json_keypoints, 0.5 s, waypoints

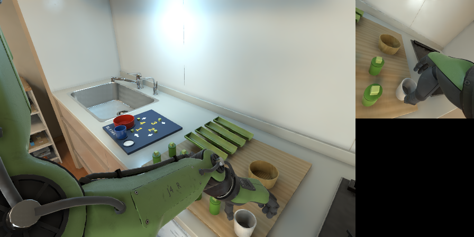R 366 -506 90, 10 -9 -99, 76 -64 14, 73, tips 15 3 125, 21 90 125, 4 90 125, -13 91 122. Base. Camera 20 -570 532, 68 55 -48, 62 -79 -3
{"arm": {"points": [353.2, -495.3, 209.0, 330.5, -476.8, 83.8, 400.8, -535.8, 96.6], "thumb": [15.0, 2.8, 124.5], "index": [20.9, 90.4, 125.4], "middle": [3.9, 90.5, 125.3], "ring": [-12.7, 90.8, 121.8]}, "base": [0.0, 0.0, 0.000]}

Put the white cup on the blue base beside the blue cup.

{"arm": {"points": [352.8, -495.7, 173.8, 333.9, -480.8, 50.0, 393.4, -529.9, 59.4], "thumb": [15.1, 9.8, 124.5], "index": [20.9, 81.3, 125.4], "middle": [3.9, 81.4, 125.3], "ring": [-12.7, 81.8, 121.8]}, "base": [-0.1, 0.0, 0.000]}
